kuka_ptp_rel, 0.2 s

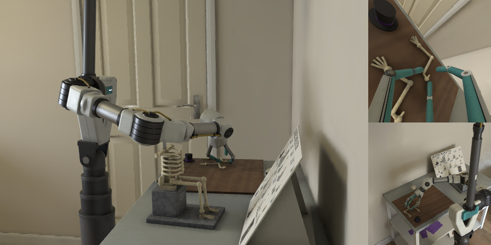R joints 78 24 -88 85 -80 45 -156, 560 193 29, 5 69 -72, 89 30 35, 41, tips 0 -26 199, 23 13 200, -24 14 199. Torso joints 292. Camera 897 -1583 485, -28 95 -16, 96 28 -3

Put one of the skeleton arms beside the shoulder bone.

GRIP(32.3)
SET_thumb({thumb_x 0.0, thumb_y 6.6, thumb_z 0.3})
SET_index({index_x -4.1, index_y -3.0, index_z 0.0})
SET_middle({middle_x 6.0, middle_y -4.1, middle_z 0.1})
